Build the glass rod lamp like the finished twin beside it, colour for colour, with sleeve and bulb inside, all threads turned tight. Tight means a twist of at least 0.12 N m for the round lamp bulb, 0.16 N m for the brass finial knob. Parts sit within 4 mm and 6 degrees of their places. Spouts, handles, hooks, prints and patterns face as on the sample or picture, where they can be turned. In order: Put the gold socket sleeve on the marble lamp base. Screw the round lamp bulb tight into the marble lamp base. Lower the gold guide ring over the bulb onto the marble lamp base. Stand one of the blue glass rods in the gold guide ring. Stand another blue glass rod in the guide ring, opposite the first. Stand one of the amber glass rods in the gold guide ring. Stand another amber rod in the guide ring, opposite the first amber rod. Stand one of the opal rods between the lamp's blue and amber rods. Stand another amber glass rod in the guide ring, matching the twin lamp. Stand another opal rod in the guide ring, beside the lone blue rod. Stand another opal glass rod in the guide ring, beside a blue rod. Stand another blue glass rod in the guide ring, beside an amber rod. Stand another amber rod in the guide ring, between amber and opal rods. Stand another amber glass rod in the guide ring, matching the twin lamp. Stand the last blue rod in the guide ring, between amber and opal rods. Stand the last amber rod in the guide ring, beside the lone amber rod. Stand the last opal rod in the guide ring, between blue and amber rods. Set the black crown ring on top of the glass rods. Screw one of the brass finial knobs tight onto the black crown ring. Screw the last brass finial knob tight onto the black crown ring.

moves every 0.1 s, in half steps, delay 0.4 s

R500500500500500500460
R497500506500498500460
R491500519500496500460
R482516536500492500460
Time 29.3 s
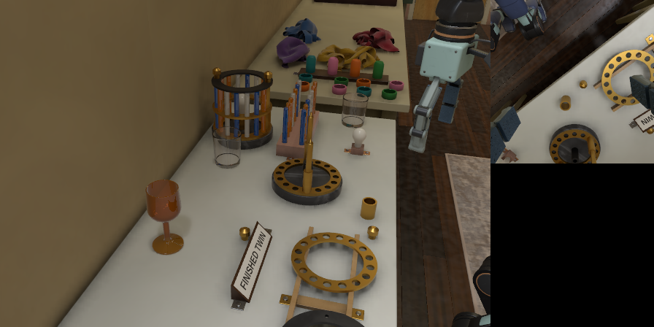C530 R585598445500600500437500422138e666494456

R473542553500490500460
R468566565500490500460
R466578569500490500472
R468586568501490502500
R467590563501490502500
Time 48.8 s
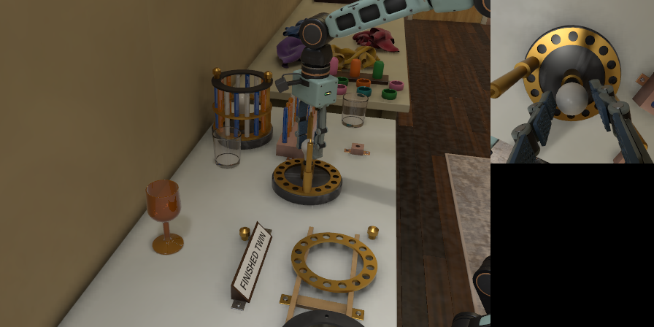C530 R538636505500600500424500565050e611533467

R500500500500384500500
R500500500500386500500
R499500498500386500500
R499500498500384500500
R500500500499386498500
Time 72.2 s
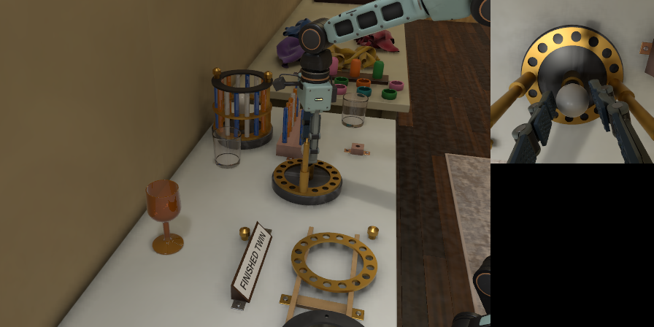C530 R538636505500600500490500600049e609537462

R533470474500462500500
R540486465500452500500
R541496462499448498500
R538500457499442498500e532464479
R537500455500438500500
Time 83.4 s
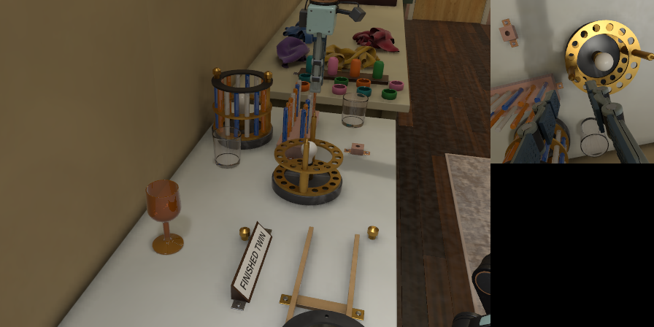C530 R542598522499600499475499403040e623524486

B507497509
B518492523
B532486540
B543482553
B551479562
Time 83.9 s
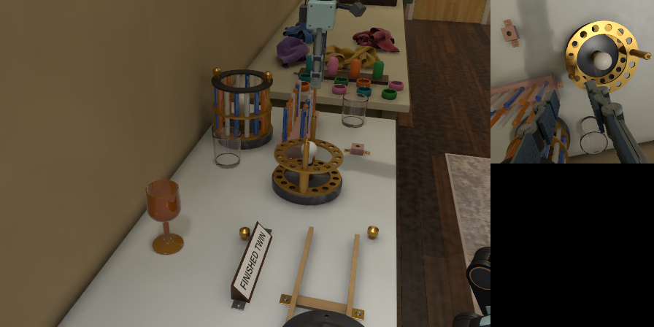C530 R541598522500600499476499403040e622524487

B554478567
B556478569
B552480563
B545482555
B533486542
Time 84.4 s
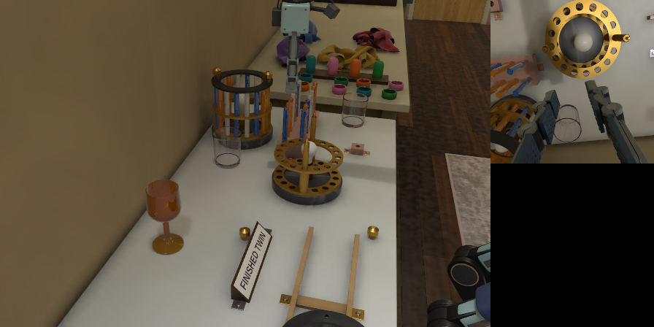C530 R517598511500600499496499400040e604524493

B521491528
B508497512
hold
hold
hold
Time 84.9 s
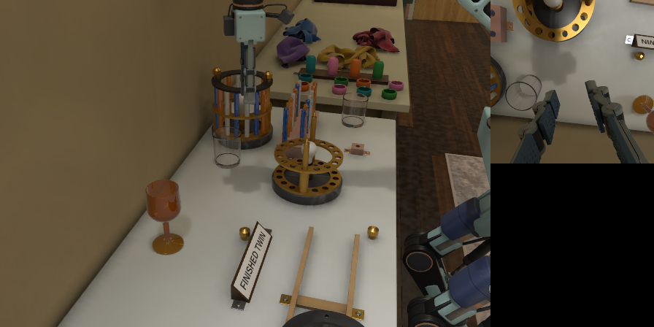C530 R498598499500600499514499401040e585524496

hold
hold
R512488512500492500486
R526478529500484500500
R548482558500480500500
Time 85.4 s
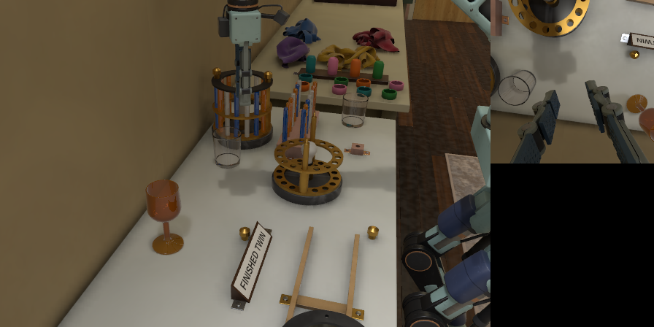C530 R497598497500600499515499401040e586524495

R565498576500476500500
R577512587500474500500
R578522589500472500500
R578530589500472500500
R575536588501472497500
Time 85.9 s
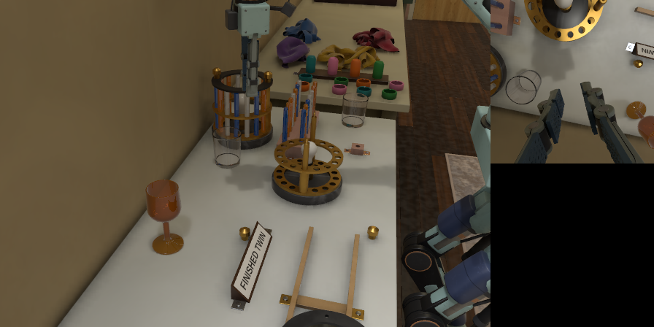C530 R507595509500600499529499404026e594515500

R574542587501474497500
R571548581502474499500
R564554574500476500500
R550558559500480500500
R530556536502488499500
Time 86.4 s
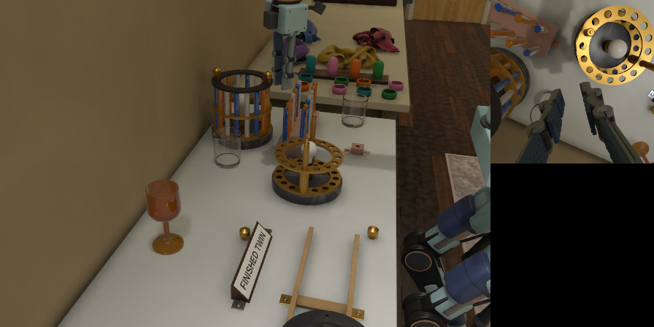C530 R525602530500600499551499414026e608506510

R512544512502494499500
R503524501
hold
hold
hold
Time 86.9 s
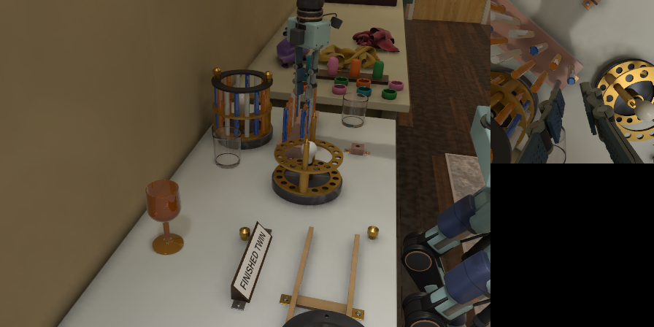C530 R538618546500600499565500424026e610506516

R498520501
R498542501
R498554501
R500556500
R502548499
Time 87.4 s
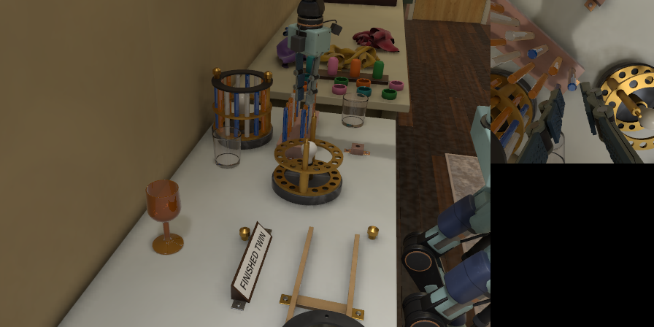C530 R538620546500600499565500424026e609506516

R500536500
R500518500
hold
hold
hold
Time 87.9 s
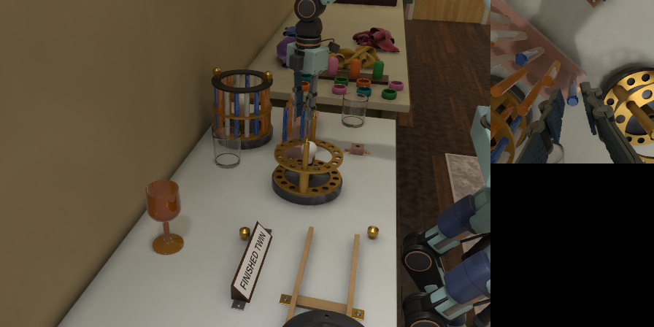C530 R538633546500600499565499424026e604511519

R499500498500500500475
hold
R500500500
hold
hold
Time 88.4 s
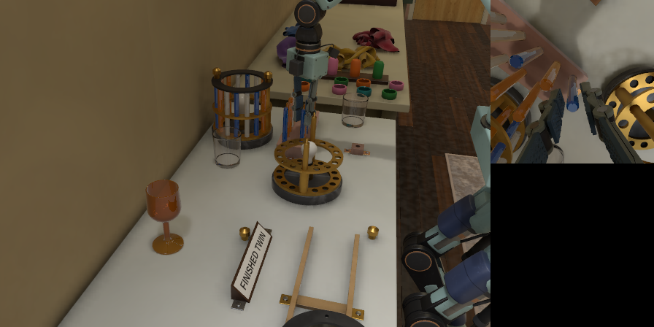C530 R538634546500600499565500424025e603511519

hold
R500496500
R500476500
R502452499500498500500
R508430490500492500500
